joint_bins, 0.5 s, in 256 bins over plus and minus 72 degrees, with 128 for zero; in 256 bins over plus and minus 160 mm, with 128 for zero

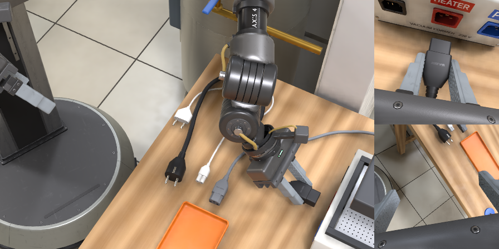R joints 128 26 -105 144 -48 -11 -67, 398 -52 1070, 34 48 -81, 92 3 40, 110. L joints 79 28 -95 74 -59 -46 -28, 731 299 840, 62 29 -73, 42 -91 0, 32. Torso joints 699. Camera 1060 -199 1900, -46 32 -83, 58 81 0

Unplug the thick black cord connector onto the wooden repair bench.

128 128 128 128 128 128 128 255 125 127 126 125 134 128 125 1 128
